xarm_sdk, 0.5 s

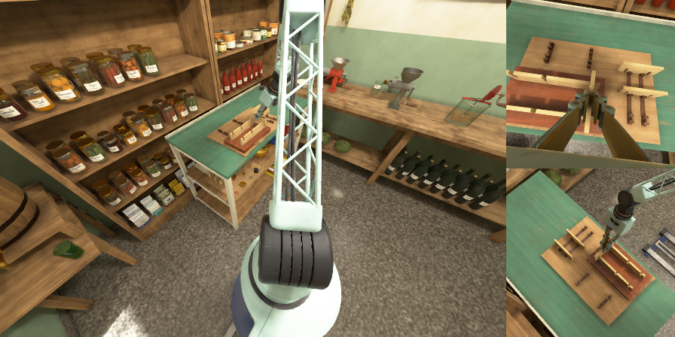R 639 -749 123, 46 0 -89, 0 -100 0, 9. Camera 27 146 768, 40 -54 -74, -81 -59 0
arm.set_servo_cartesian([638.9, -748.7, 122.9, -179.8, -27.4, -0.3])
arm.set_gripper_position(42)

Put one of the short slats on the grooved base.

arm.set_servo_cartesian([639.2, -748.9, 110.3, -179.9, -27.4, -0.3])
arm.set_gripper_position(1)
